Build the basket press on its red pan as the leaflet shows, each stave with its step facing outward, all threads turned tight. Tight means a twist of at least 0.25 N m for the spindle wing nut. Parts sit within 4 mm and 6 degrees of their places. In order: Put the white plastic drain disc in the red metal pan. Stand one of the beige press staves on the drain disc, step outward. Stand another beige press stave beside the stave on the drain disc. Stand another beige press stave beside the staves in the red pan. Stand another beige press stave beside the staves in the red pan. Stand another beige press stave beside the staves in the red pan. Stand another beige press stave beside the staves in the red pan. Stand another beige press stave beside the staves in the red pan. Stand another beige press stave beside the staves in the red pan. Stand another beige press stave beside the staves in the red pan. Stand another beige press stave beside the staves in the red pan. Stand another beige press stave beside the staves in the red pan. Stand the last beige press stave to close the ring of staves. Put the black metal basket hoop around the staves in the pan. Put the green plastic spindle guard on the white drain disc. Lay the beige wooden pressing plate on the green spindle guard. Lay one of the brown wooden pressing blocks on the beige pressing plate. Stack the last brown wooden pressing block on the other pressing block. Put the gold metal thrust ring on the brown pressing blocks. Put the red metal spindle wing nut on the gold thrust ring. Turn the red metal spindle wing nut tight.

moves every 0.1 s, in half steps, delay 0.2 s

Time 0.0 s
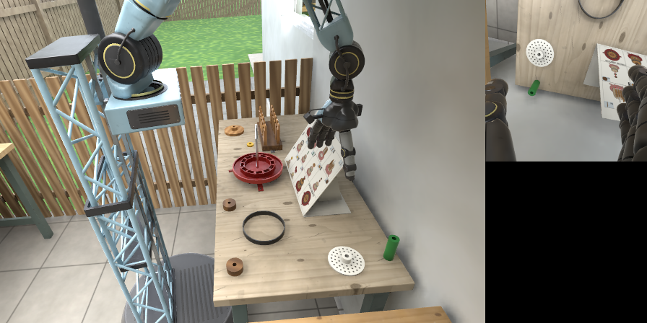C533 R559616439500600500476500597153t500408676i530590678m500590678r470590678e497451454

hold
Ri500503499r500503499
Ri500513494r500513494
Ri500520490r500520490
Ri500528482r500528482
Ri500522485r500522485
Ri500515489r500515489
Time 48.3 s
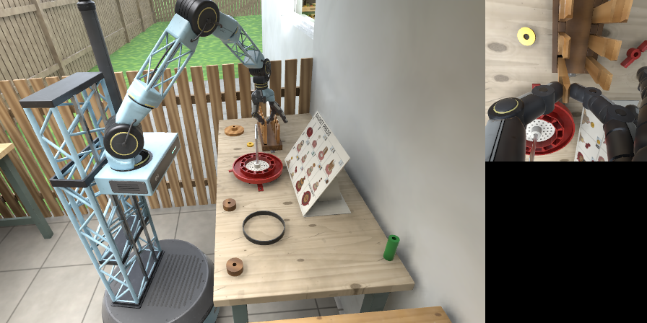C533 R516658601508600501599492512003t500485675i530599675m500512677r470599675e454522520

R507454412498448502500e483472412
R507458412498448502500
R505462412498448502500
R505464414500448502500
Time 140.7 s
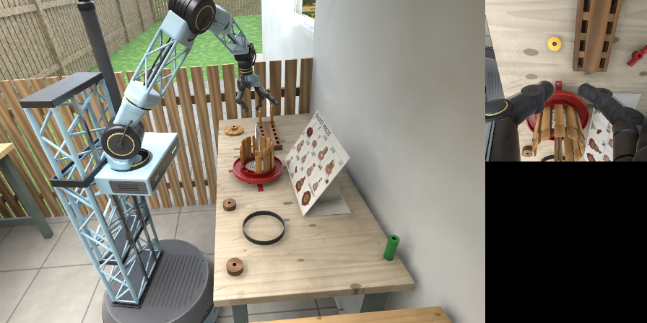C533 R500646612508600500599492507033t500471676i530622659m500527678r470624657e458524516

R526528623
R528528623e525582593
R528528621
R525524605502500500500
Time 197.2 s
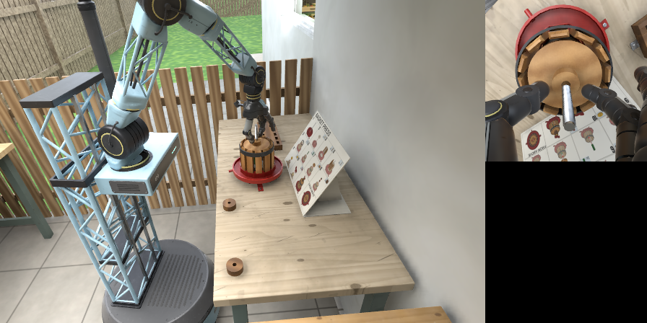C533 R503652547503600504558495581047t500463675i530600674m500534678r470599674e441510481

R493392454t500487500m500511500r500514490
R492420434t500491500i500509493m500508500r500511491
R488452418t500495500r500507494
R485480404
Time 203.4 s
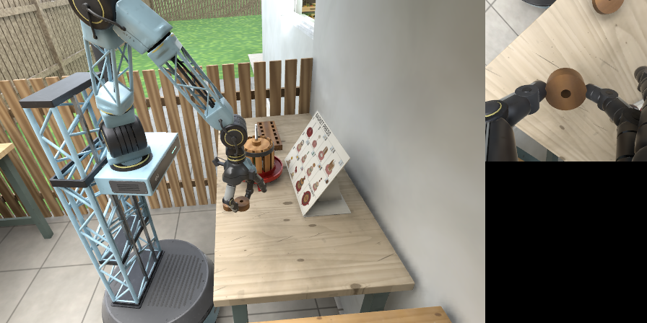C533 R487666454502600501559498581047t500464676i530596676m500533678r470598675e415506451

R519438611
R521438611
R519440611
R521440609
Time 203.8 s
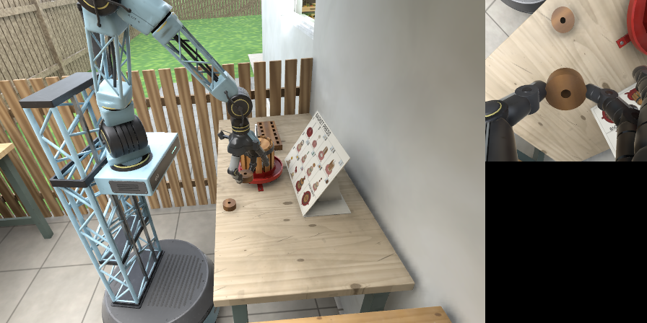C533 R491653478502600501559498581047t500464676i530595677m500533678r470598675e411500466

R521440611
R521440611e499496524
R519440611e505500518
R519442611
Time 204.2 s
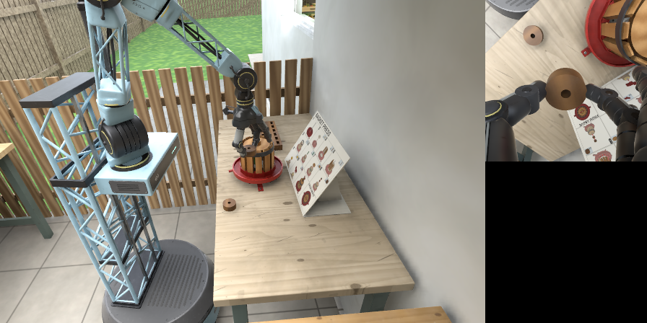C533 R495640502502600501559498581047t500464676i530595677m500533678r470598675e407498477

R519448615
R522462617
R521476613
R517504592
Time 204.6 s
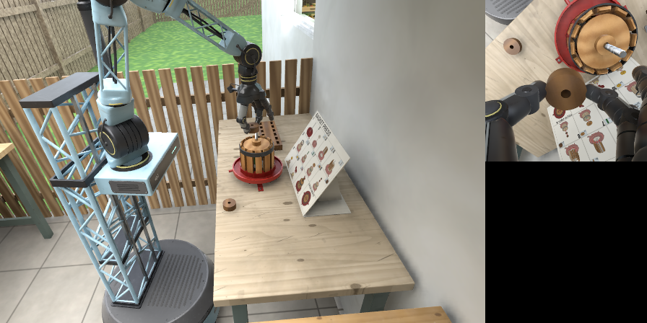C533 R499627526502600502559497581047t500464676i530595677m500533678r470598675e410498481

R510528564
R505534532
R502526512
hold
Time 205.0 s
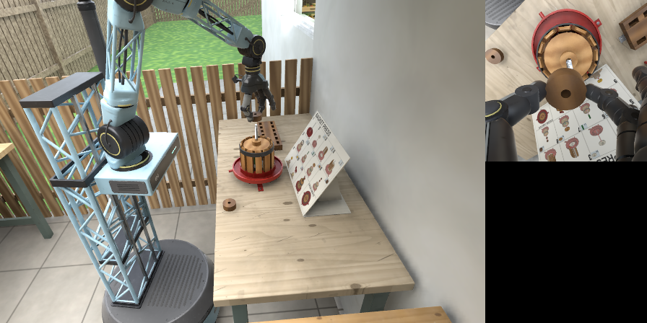C533 R503627546502600502559498581047t500464676i530595677m500533678r470598675e423502482

R500504500
hold
hold
R498510498
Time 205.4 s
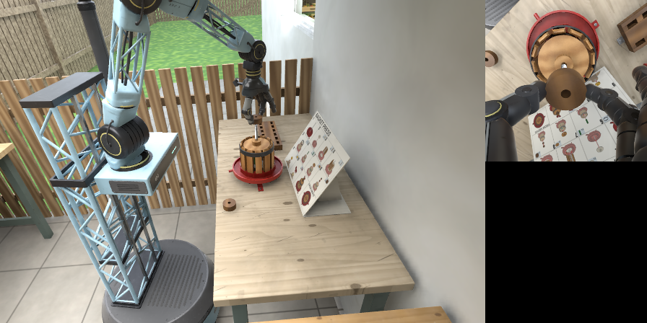C533 R503631548502600502559497581047t500464676i530595677m500533678r470598675e426503482

R496520498
R498526498
R500528498
R500540500e530514493
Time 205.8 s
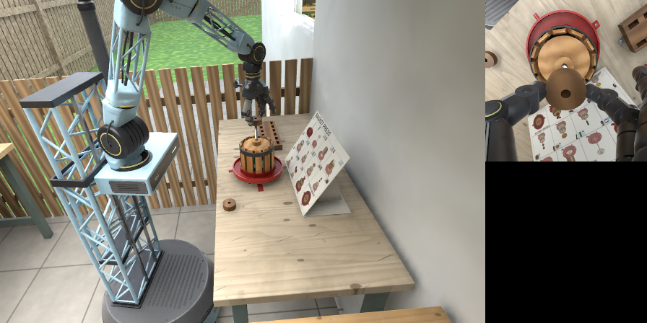C533 R503633547502600502559497581047t500464676i530595677m500533678r470598675e427503482

R500554500e540518493
R500566500
R498568500
R498552500
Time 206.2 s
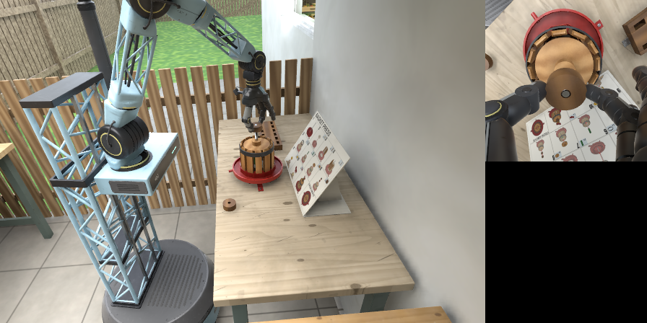C533 R503642547502600502559497581047t500464676i530595677m500533678r470598675e433506481

R498534500
R500516498
hold
hold
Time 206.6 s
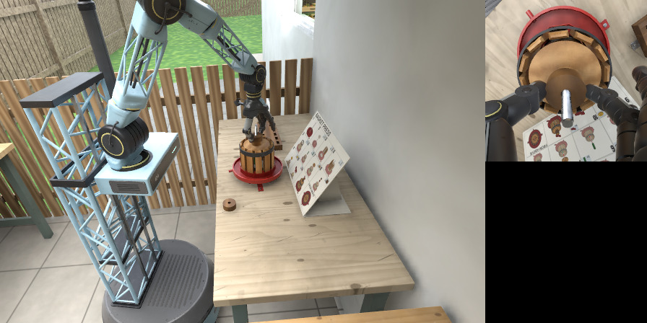C533 R503654547502600502559497581046t500464675i530595677m500533677r470598675e441510482

R500504500t500511498m500483496r500499500
Rt500504499m500494499r500499500
Rt500499500m500500501r500501500
Rm500501500r500501500
Rt500499500
R500494500t500499500m500500499
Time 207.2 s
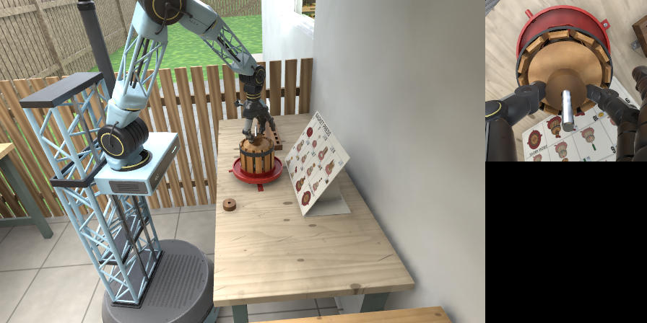C533 R503654547502600502559497581048t500463675i530595677m500534678r470597675e441510482

R500472500t500497500m500502500
R498446498500498500500t500493500i500510495m500507500r500509495
R490416492502490502500t500489500i500517491m500511500r500514491
R478400485502482504500t500488500i500521487m500512500r500515491
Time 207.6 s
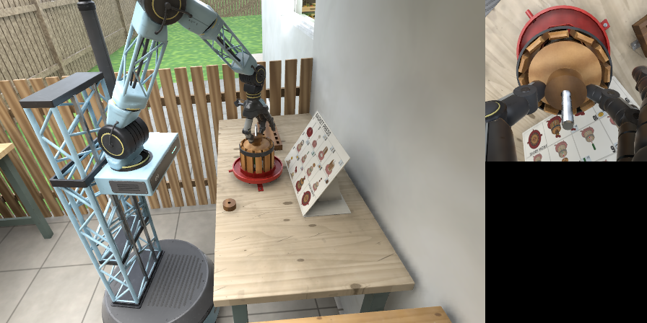C533 R503652547502600502559497581051t500461675i530595677m500536678r470598675e440509482

R457426471502476506500t500489500i500519487m500511500r500514490e410464501
R439464462502474508500t500493500r500513490e414468509
R431494454502472508500i500509493r500506495
R424522436502466510500i500505496
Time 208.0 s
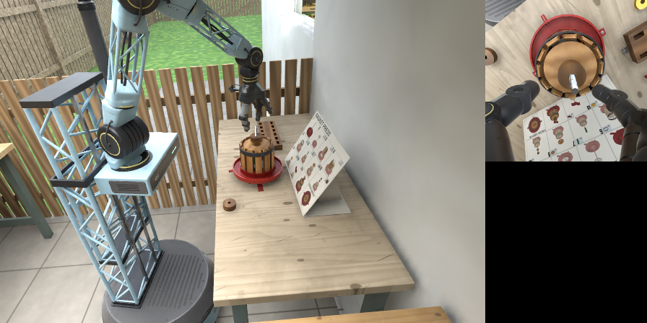C533 R498635544500600504549496587075t500450676i530615665m500548678r470615665e423502481

R426548420502462510500i500503497r500505496
R441564408502462512500r500505496
R457570401502462512500i500502498r500505496
R475574397500462512500i500504496r500504496
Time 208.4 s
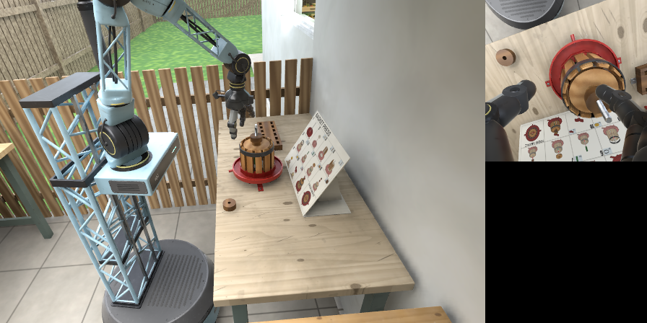C533 R480640529493600505522497597082t500447676i530623659m500551678r470620662e409498479

R485574394498462510500
R493578398498462510500r500503497e568540418
R495584404498464508500r500505496e576548418
R499594416496472506500i500503497e580552432
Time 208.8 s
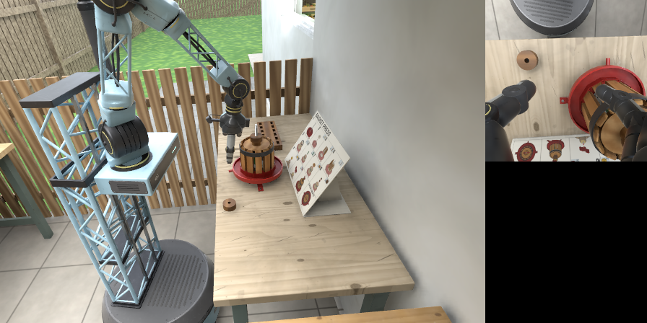C533 R475656507483599503494496600082t500446676i530622660m500551678r470621660e421504463

R500596432496482502500r500503497
R499588456496490500500
R497570476
R500548490i500503497
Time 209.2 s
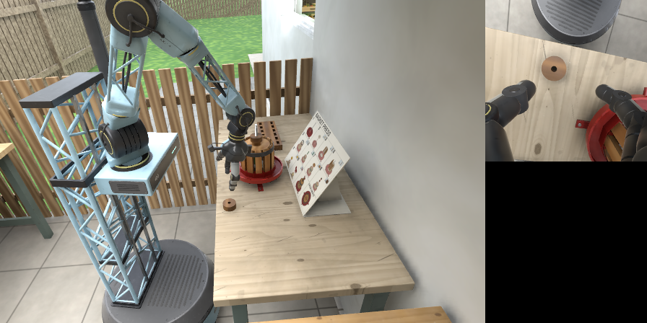C533 R475674491479598499477496597082t500446676i530621660m500552678r470625656e434513451

R500526498
R500510500
Ri500503497
hold
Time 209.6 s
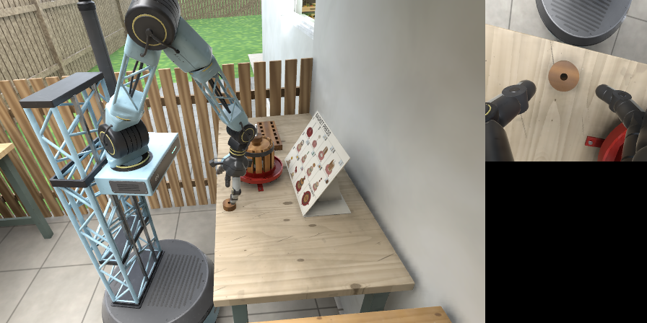C533 R474685487479598498475497597082t500446676i530620661m500552678r470625657e443519449

hold
R498514500t500503500i500506495m500497500
R496530498t500505500m500495500
R494548496t500505500
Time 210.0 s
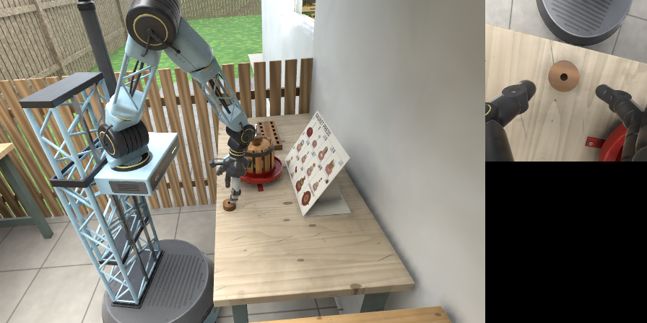C533 R474686487479598497475497597082t500446676i530619662m500551678r470625656e444520450

R492556496t500505500i500503497m500495500
R492548498t500505500m500495500
R494532498t500505500m500495500
R496514498t500505500m500495500
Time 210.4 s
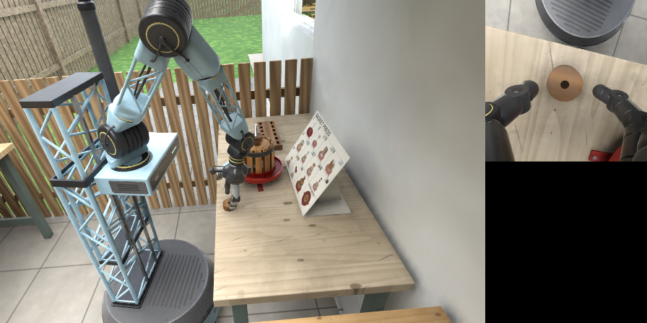C533 R473695487479598498475497597073t500451676i530624658m500547678r470625656e452525449

Rt500505500m500495500
Rt500505500m500495500
Rt500505500m500495500
Rt500505500m500495500
